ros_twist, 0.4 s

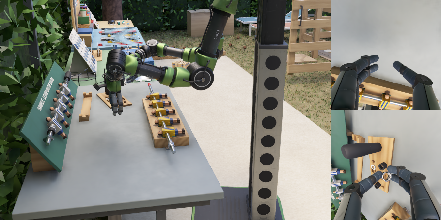R 613 -218 911, 42 38 -82, -61 -56 -57, 13, tips 0 -16 144, 12 12 145, -12 18 147. L 543 302 925, 0 0 -100, 50 -87 -1, 31, tips 0 25 145, 12 -24 147, -12 -23 147. Base. Camera 121 1869 1514, 12 -93 -35, -99 -12 -3

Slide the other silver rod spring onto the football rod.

right_twist: {linear: {x: -0.162, y: -0.167, z: -0.016}, angular: {x: 0.88, y: 1.11, z: 0.34}}
right_gripper: {position: 0.000}
right_thumb: {thumb_x: 0.000, thumb_y: 0.000, thumb_z: 0.000}
right_index: {index_x: 0.000, index_y: 0.000, index_z: 0.000}
right_middle: {middle_x: 0.000, middle_y: 0.000, middle_z: 0.000}
left_twist: {linear: {x: 0.000, y: -0.001, z: 0.000}, angular: {x: 0.00, y: 0.00, z: 0.00}}
left_gripper: {position: 0.031}
left_thumb: {thumb_x: 0.000, thumb_y: 0.000, thumb_z: 0.000}
left_index: {index_x: 0.000, index_y: 0.000, index_z: 0.000}
left_middle: {middle_x: 0.000, middle_y: 0.000, middle_z: 0.000}
cmd_vel: {linear: {x: 0.000, y: 0.000}, angular: {z: 0.000}}
